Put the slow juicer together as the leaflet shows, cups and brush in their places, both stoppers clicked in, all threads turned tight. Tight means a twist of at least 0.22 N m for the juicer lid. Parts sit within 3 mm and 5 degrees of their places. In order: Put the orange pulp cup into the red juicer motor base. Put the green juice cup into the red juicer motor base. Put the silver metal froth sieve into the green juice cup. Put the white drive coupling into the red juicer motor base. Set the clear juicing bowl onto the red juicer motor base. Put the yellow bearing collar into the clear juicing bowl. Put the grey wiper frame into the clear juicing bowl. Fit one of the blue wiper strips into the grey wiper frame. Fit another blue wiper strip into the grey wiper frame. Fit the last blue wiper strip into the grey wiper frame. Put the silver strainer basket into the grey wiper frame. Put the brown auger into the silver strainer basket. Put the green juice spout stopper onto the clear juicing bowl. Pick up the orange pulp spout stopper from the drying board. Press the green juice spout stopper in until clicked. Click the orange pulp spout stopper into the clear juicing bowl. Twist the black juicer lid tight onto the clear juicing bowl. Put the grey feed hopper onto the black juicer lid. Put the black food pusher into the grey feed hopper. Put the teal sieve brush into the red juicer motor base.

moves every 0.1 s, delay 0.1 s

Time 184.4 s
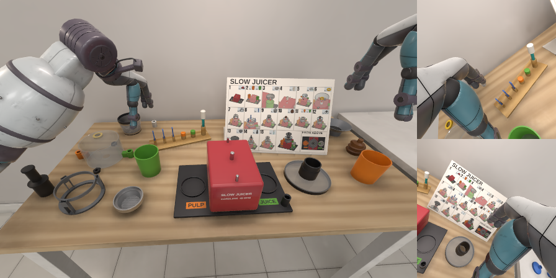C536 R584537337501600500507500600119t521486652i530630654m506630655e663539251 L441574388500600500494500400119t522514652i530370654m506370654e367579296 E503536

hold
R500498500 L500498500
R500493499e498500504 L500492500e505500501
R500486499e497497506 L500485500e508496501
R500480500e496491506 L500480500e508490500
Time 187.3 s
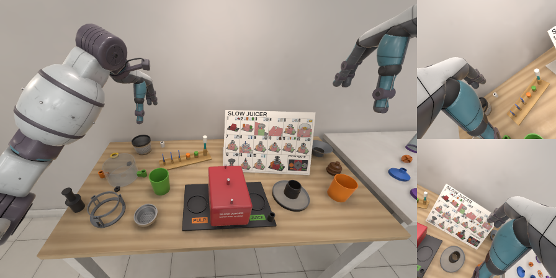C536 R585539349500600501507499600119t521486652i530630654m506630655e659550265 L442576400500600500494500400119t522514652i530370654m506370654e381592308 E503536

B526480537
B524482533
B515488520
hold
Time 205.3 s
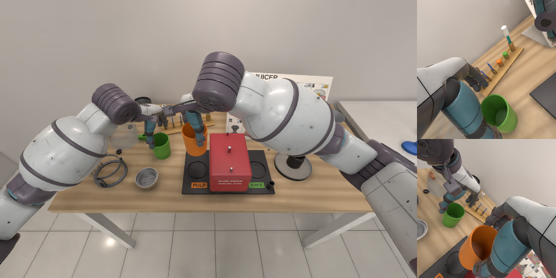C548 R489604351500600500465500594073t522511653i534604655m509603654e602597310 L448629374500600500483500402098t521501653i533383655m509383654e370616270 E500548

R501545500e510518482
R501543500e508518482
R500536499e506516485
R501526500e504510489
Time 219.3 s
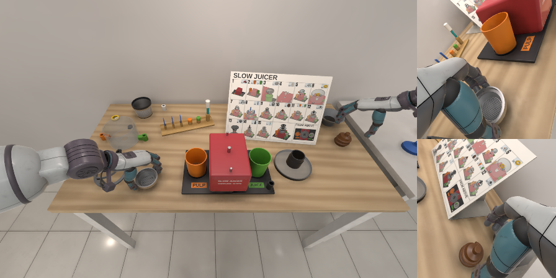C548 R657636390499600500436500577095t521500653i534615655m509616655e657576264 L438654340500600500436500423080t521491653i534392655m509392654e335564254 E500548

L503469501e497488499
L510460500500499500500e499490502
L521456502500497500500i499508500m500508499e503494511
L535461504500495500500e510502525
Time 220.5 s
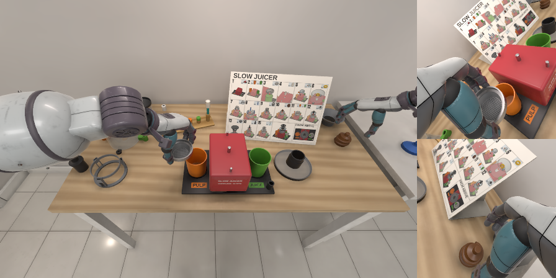C548 R657636390500600500436500577095t521500653i534615655m509616655e657576264 L478614344500600500451500413078t522491653i534392655m509393655e354565289 E500548

L555487506501493500500e554506550
L556492506500492501500e558506547
L556497505500492501500e561506543
L557499505501493500500e562507537
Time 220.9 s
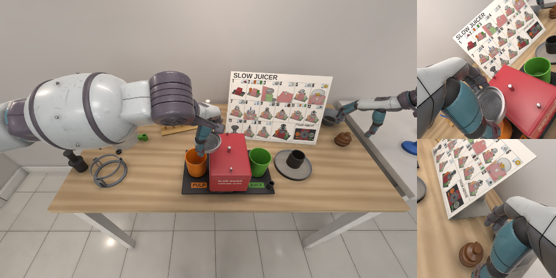C548 R657636390500600499436500577095t521500653i534615655m509616655e657576264 L501608346500600499462499408078t522491653i534392655m509393655e377567311 E500548

L557501505501493500500e563508532
L556501506501492500500e564505528
L555503506501492500500e563505523
L555507505501493500500e562507518
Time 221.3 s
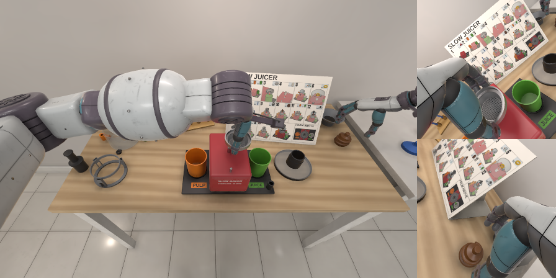C548 R657636390500600500436500577095t521500653i534615655m509616655e657576264 L526608349500600499473499404078t522491653i534392655m509393655e404570325 E500548

L547515504501494500500e552509511
L533525503501496500500e535514504
L517530502501498500500e517516499
L505529501500499499500e504516496
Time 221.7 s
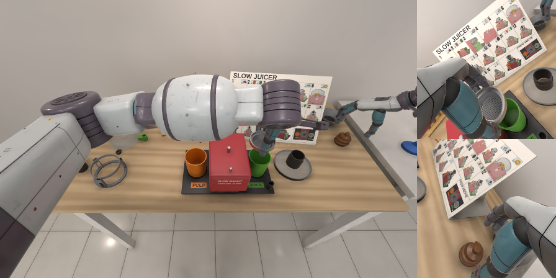C548 R657636390499600500436500577095t521500653i534615655m509616655e656576264 L545614351499600500482500402078t522491653i534392655m509393655e426574330 E500548

L500520500e498511496
L499510500
hold
hold
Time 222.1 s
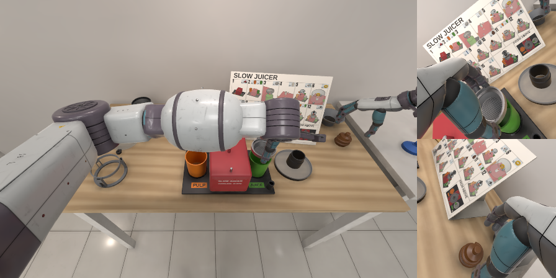C548 R657635390500600500436500577095t521500653i534615655m509616655e657576263 L547623351500600500483500401078t522491653i534392655m509393655e428578329 E500548

hold
L499505501
R500500500 L499509501
L500511501500500499500
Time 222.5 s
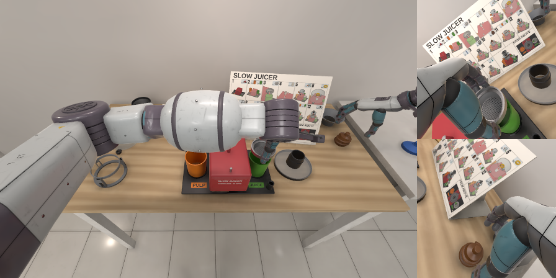C548 R657636390499600500436500577095t521500653i534615655m509616655e657576264 L547623351500600500483500402078t522491653i534392655m509393655e427579329 E500548

L500511501
L500512500
L500512500
L500512500
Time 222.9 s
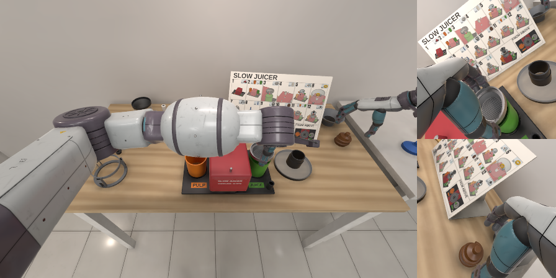C548 R657636390499600500436500577095t521500653i534615655m509616655e657576264 L547628351501600500483500401078t522491653i534392655m509393655e426582328 E500548

L500512500
L500507500
L500502500
hold
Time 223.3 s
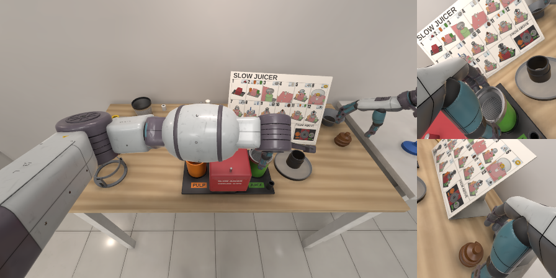C548 R657636390499600500436500577095t521500653i534615655m509616655e657576264 L547633351501600500483500402078t522491653i534392655m509393655e426584327 E500548

hold
Lt500489500i499506500m500505500
L500500500t500496500i500502500m500502500
L500499500t500501500i500499500m500499500e500496501
hold
L500498500t500501500i500499500m500499500
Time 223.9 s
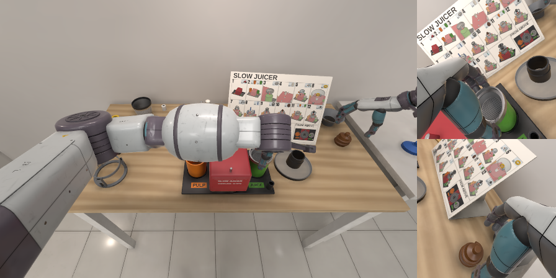C548 R657636390499600500436500577095t521500653i534615655m509616655e657576264 L547633351501600500483500402081t522493653i534391655m509391655e426584327 E500548

L500497500i500499500m500499500
L500490500t500503500i500497500m500497500
L500483500t500507500i500494500m500493500
L498475502t500508500i500493500m500492500
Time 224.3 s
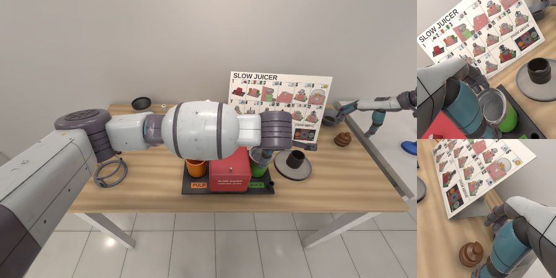C548 R657636390499600500436500577095t521500653i534615655m509616655e656576264 L547630351501600500483500401086t522495653i534389655m509389655e426583327 E500548

L494472505e495483505
L484478514499501500500t500502500e484483503
L474486524e473487499
L465492531500501500500e466490495
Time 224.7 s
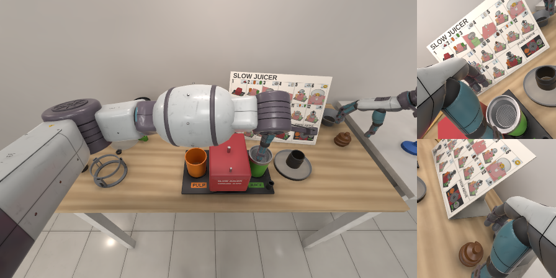C548 R657636390499600500436500577095t521500653i534615655m509616655e656576264 L542620356501600499482499402099t522502653i534383655m509382655e423577329 E500548

L462491535500502500500e463489493
L460493536500502500500e463490491
L460496535500502500500e465491490
L461497535500502500500e467492489
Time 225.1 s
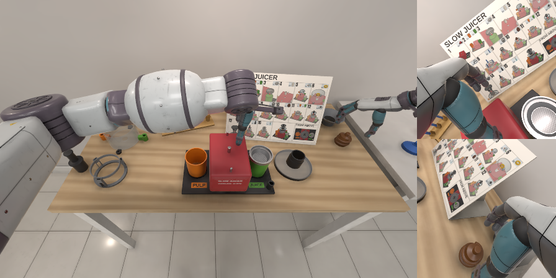C548 R657636390499600500436500577095t521500653i534615655m509616655e657576264 L526617370500600499479500402099t522502653i534383655m509382655e408572326 E500548

L461498536e470493489
L460499536500501500500e472494489
L460501535500502500500e474495488
L461502536501502500500e476496488
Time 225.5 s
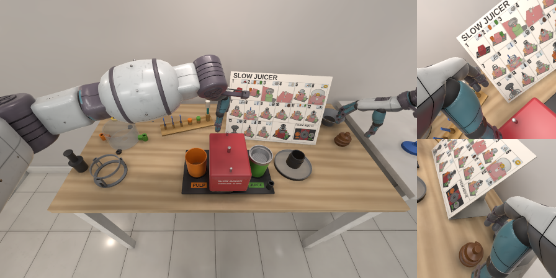C548 R657636390499600500436500577095t521500653i534615655m509616655e657576264 L509616386500600499477499403099t522502653i534383655m509382655e395569321 E500548

L461504536501502499500e479497489
L460509535e481499490
L461510535500501500500
L462513534500502500500
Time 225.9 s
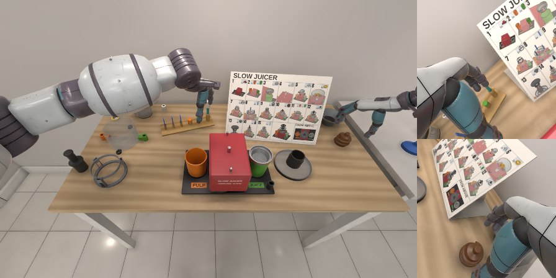C548 R657636390499600500436500577095t521500653i534615655m509616655e657576264 L492619401500600499474499403099t522502653i534383655m509382655e386567317 E500548

L462515534501502500500
L462517534501501500500e492502494
L463518533501501500500e495501496
L463519533501502500500e497503497
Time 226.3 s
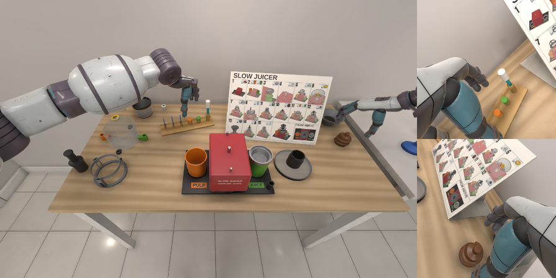C548 R657636390500600500436500577095t521500653i534615655m509616655e657576264 L475625416500600499472499404099t522502653i534383655m509382655e382568314 E500548

L463520533e500505499
L463519533500501500500e502505500
L463518533501502500500e505505502
L463518533501502500500e508505503
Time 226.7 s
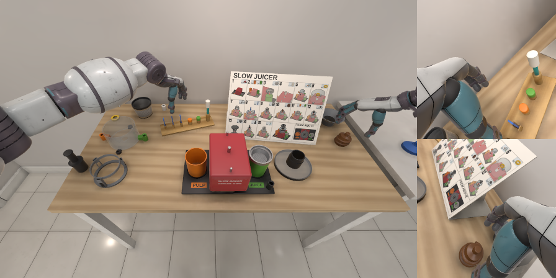C548 R657636390500600500436500577095t521500653i534615655m509616655e657576263 L459633430500600499469499405099t522502653i534383655m509382655e382569314 E500548

L463517534e512505506
L464517533501501500500e516506508
L467517531501502500500e518506509
L474513524
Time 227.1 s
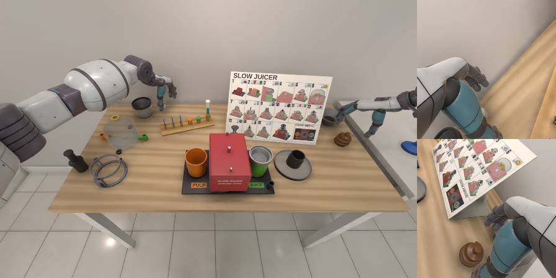C548 R657636390500600500436500577095t521500653i534615655m509616655e657577264 L443641444500600499467499406099t522502653i534383655m509382655e388572317 E500548

L482511516
L491504509
hold
hold
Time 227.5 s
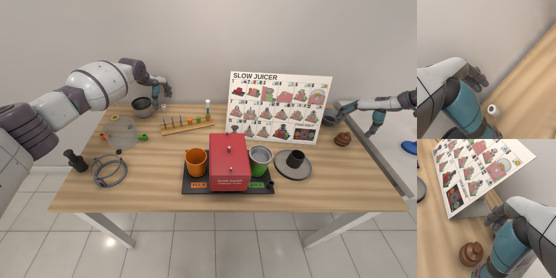C548 R657635390499600500436500577095t521500653i534615655m509616655e656576264 L436644450500600500465500406097t522502653i534383655m510385655e393573320 E500548

Lm498496499
Lt500499500i500502500m498500499
L499503503t500496500i500505500m499504499
L498506504t500492500i500508500m499507500
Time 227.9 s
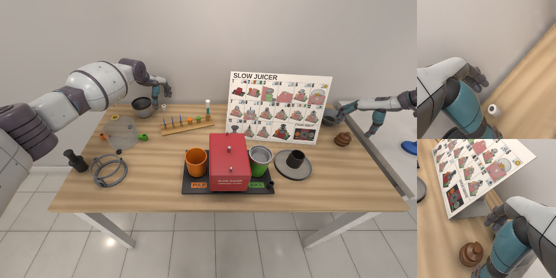C548 R657635390499600500436500577095t521500653i534615655m509616655e657576264 L436644450500600501465501406095t522501653i534384655m510387655e393574319 E500548

L497510505t500490500i500510500m499508500
L498511505t500489500i500511500m499509500
L500513504t500490500i500511500m499509500
L500516503t500490500i500511500m499509500
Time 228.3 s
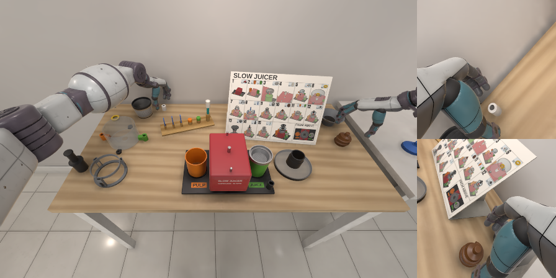C548 R657636390499600500436500577095t521500653i534615655m509616655e657576264 L435647452500600502465501406070t522489654i534397655m510400655e395575320 E500548

L501519502t500491500i500511500m499509500
L501518500498499500500t500491500i500511500m499506500
L501511499t500491500i500505500m500506500
Lt500496500m500501500
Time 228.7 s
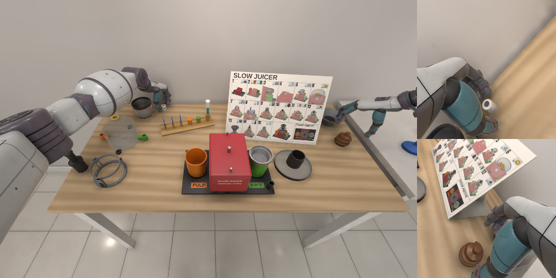C548 R657636390499600500436500577095t521500653i534615655m509616655e657576263 L435655452500600499466500406047t522478654i534411655m509410655e399578320 E500548

L500499500t500496499i499504499m500505499
L500500500t499500500i500502500m500501500
Lt499497500i500502500m500501500
Lt500496500m500501500
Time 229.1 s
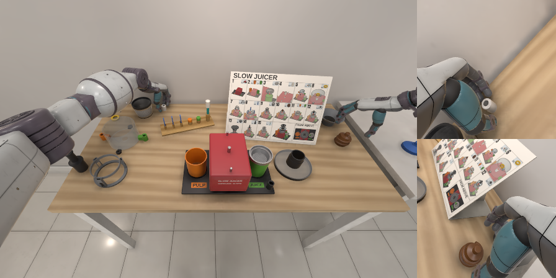C548 R657635390499600500436500577095t521500653i534615655m509616655e657576264 L435655452500600499466499406040t521474653i534413654m509414654e399578321 E500548

Lt501491498i499504499m500505498
Lt500498500i500503500m500504500
Lt500497500i500504500m500504500
Li500503501m500503501
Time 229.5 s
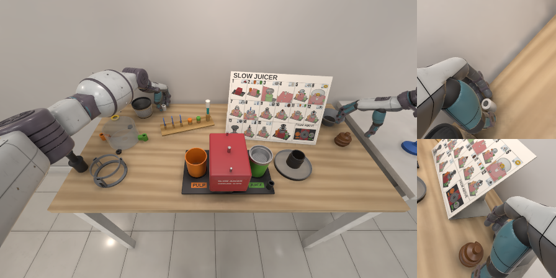C548 R657636390499600500436500577095t521500653i534615655m509616655e657576264 L435655452500600499466499406031t522468653i534416654m509418654e399578320 E500548

Lt500497500i500504500m500504500
Lt500496500i500505500m500504500
Li500505500m500505500
Lt499496500i500505500m500504500
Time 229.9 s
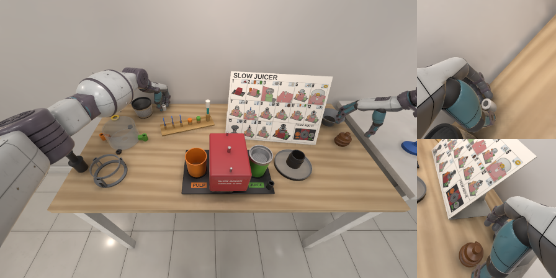C548 R657636390499600500436500577095t521500653i534615655m509616655e657576263 L435655452500600499466499406023t522465653i534421655m509422654e399578320 E500548

Lt499497500i500505500m500505500
Lt500496500i500506500m500505500
Lt500501500i500500499m500505500
Lt501495499i499503499m500501499
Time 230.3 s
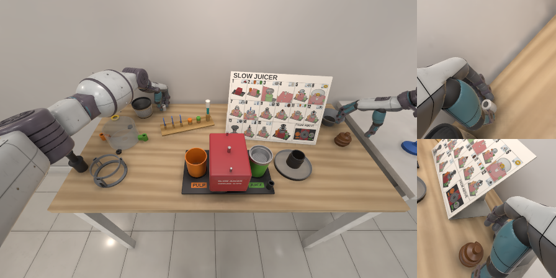C548 R657636390499600500436500577095t521500653i534615655m509616655e657576264 L435655452500600499466499406017t521463653i534425655m509428655e399578320 E500548

Lt501489497i499504498m500502498
L500498500i499505499m500501498
L500488500
L500475499i499506498m500503499
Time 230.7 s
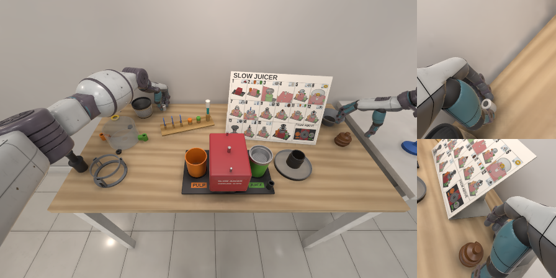C548 R657636390499600500436500577095t521500653i534615655m509616655e657576263 L435654452500600499466499406015t521461653i534425655m509428654e399578320 E500548

L502461497500501500500i499507498e484480499
L506457491500502500500e480478497
L517463480500504500500t501490498m499504499
L526476468499506500500t501489497i499507498m499504498
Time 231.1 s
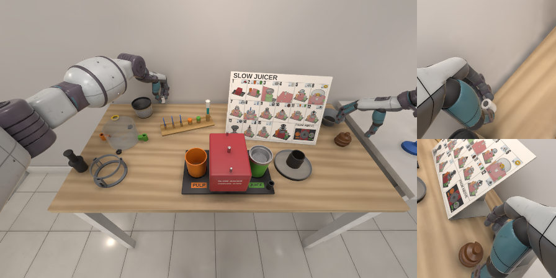C548 R657636390499600500436500577095t521500653i534615655m509616655e657577264 L438638449500600500465500406015t521461653i534425655m509428654e393572319 E500548

L532484461499508500500t501488497i499508498m499505498
L534486458499509499500t501487497m500505498
L535488457499509499500i498508497e479496487
L535488457499509499500e483495490
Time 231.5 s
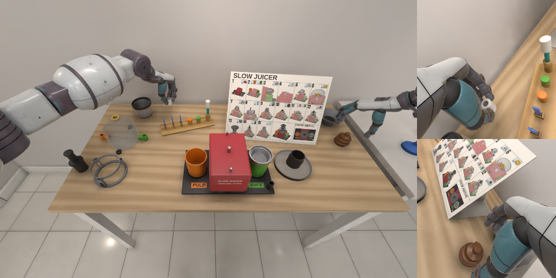C548 R657636390499600500436500577095t521500653i534615655m509616655e657576264 L451631432499600500454500411013t521461653i534426655m509428654e382570313 E500548

L535488457499509499500e487496492
L535488457499509500500
L535488457499509500500
L535488457498509499500
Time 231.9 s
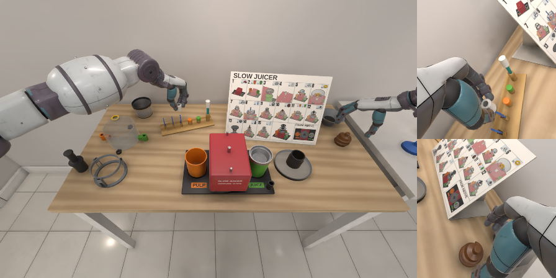C548 R657636390499600500436500577095t521500653i534615655m509616655e657576264 L466626414499600501443500418014t521461653i534426655m509428654e375568309 E500548

L535488457498509499500e496497498
L535488457499509500500e498496500
L535488457499509500500e500497501
L536488457499509499500e502498502
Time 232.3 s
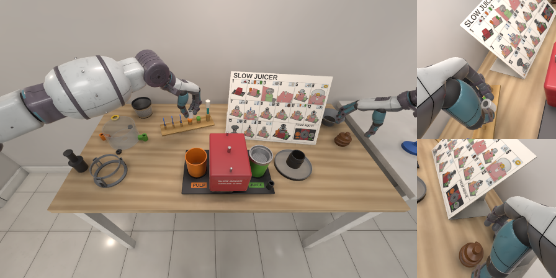C548 R657636390499600500436500577095t521500653i534615655m509616655e657576264 L481620395499600501433500426014t521461653i534426655m509428654e373566308 E500548

L536488457499509499500e505498504
L535489457499509500500e506498505
L535488457499509500500e509498507
L536488457499509500500e511498509
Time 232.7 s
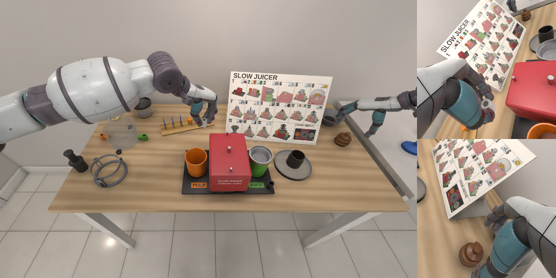C548 R657636390499600500436500577095t521500653i534615655m509616655e657576264 L496615377499600501424500435014t521461653i534426655m509428654e374566309 E500548

L536488458499509500500e513498510
L534488459499508500500e514499511
L530489463499507499500e514499510
L525493469499506499500
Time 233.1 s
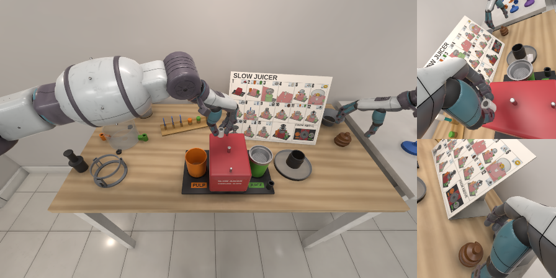C548 R657636390499600500436500577095t521500653i534615655m509616655e656576264 L511610359499600500416500445014t521461653i534426655m509428654e379565313 E500548

L516499481499504500500
L507506491499502500500t501492498i499506499m500502499
Lt501491498m500503499
Lt501492498i499506498m500502499
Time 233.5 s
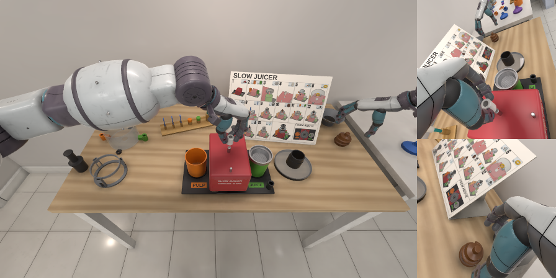C548 R657636390499600500436500577095t521500653i534615655m509616655e656576264 L517610352500600500414499450014t521461653i534425655m509428654e383566315 E500548

L500500500m500503499
hold
hold
hold
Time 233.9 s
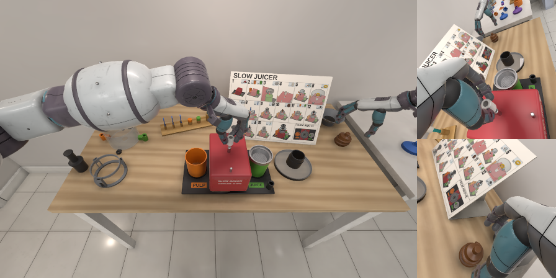C548 R657636390499600500436500577095t521500653i534615655m509616655e657576264 L517610352500600499414500450014t521461653i534426655m509428654e383566315 E500548

L500504501
L500508501499500499500
L500511500499500498500
L500511500500500498500
L500511500
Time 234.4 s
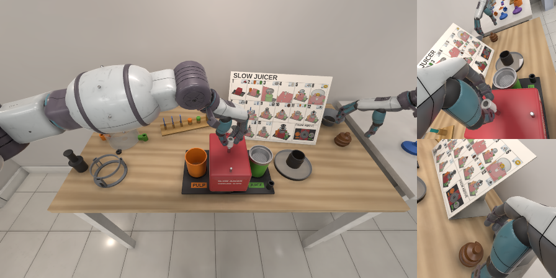C548 R657636390499600500436500577095t521500653i534615655m509616655e657576264 L517613352501600498414500450014t521461653i534426655m509428654e383568315 E500548

L500512500
L500512500
L500512500
L500512500
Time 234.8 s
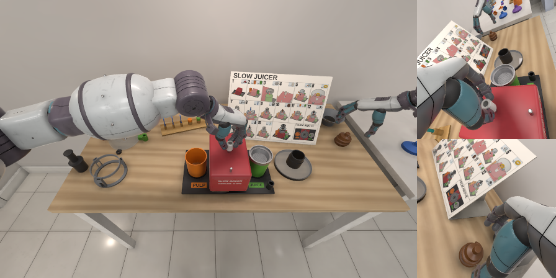C548 R657636390499600500436500577095t521500653i534615655m509616655e657576264 L517618352502600499414501450014t521461653i534426655m509428654e382571313 E500548

L500511500
L500507500
hold
Lt501490497
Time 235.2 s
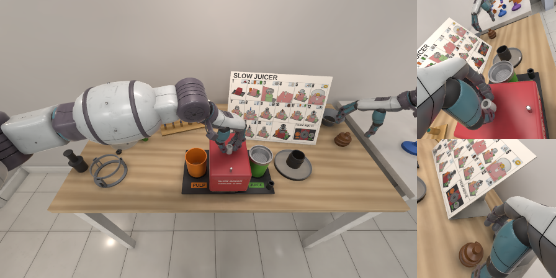C548 R657636390499600500436500577095t521500653i534615655m509616655e657576264 L517623352502600499414501450014t521461653i534426655m509428654e382574313 E500548

Lt500491498
Lt500493498i499504499m500502499
L500500500t500498500i500502500m500501500
Lt500501500i500499500m500499500e499496501
hold
Lt500501500i500499500m500499500
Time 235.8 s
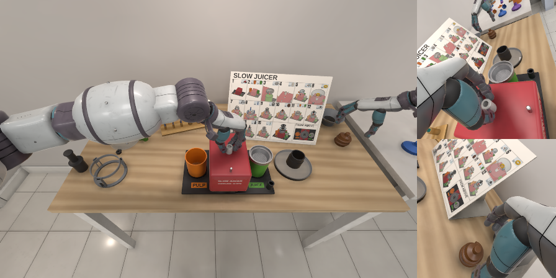C548 R657636390499600500436500577095t521500653i534615655m509616655e657576264 L517622352502600499414501450016t521463653i534425655m509427654e382573313 E500548

Li500499500m500499500
Lt500503500i500497500m500496500
Lt501507500i499492500m500490500
Lt501509500i499490500m500487500
Lt500505500
